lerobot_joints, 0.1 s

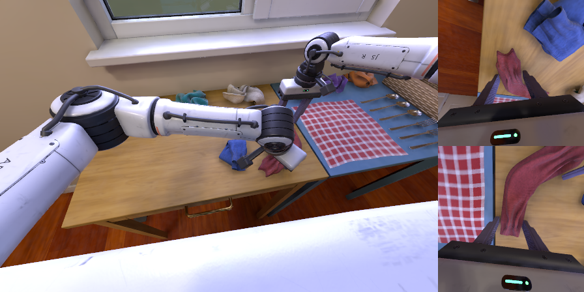R joints 98 49 -110 81 -83 77 -148, 529 -331 840, 0 0 -100, 3 100 0, 66. L joints 82 -11 -95 91 62 -66 47, 366 -237 845, 23 -41 -88, 87 50 0, 66. Torso joints 316. Base. Head -8 55. Camera 141 -10 1274, 57 -8 -82, -14 -99 0
{"right_j1.pos": 98.0, "right_j2.pos": 48.8, "right_j3.pos": -110.2, "right_j4.pos": 81.3, "right_j5.pos": -82.6, "right_j6.pos": 76.9, "right_j7.pos": -147.6, "right_grip.pos": 52, "left_j1.pos": 81.5, "left_j2.pos": -10.6, "left_j3.pos": -95.2, "left_j4.pos": 90.5, "left_j5.pos": 61.7, "left_j6.pos": -66.1, "left_j7.pos": 46.7, "left_grip.pos": 52, "t1.pos": 316.4, "forward.pos": 0.0, "left.pos": 0.0, "turn_left.pos": 0.0, "pan.pos": -8.0, "tilt.pos": 55.1}

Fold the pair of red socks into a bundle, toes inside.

{"right_j1.pos": 98.0, "right_j2.pos": 48.8, "right_j3.pos": -110.2, "right_j4.pos": 81.3, "right_j5.pos": -82.6, "right_j6.pos": 76.9, "right_j7.pos": -147.6, "right_grip.pos": 69, "left_j1.pos": 81.6, "left_j2.pos": -10.6, "left_j3.pos": -95.2, "left_j4.pos": 90.5, "left_j5.pos": 61.7, "left_j6.pos": -66.1, "left_j7.pos": 46.7, "left_grip.pos": 69, "t1.pos": 316.4, "forward.pos": 0.0, "left.pos": 0.1, "turn_left.pos": 0.0, "pan.pos": -8.0, "tilt.pos": 55.1}
